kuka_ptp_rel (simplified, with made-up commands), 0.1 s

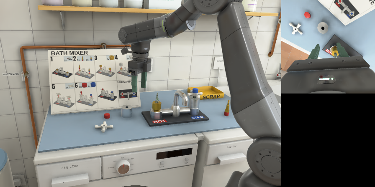R joints 8 37 67 0 76 169, 606 -147 153, 1 0 -100, 5 -100 0, 58. Torso joints 410. Base. Camera 71 589 471, 54 -76 -36, -81 -59 3

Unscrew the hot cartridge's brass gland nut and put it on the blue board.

PTP_REL {A1 1.15, A2 -1.74, A3 2.34, A4 0.04, A5 -0.65, A6 -0.35}
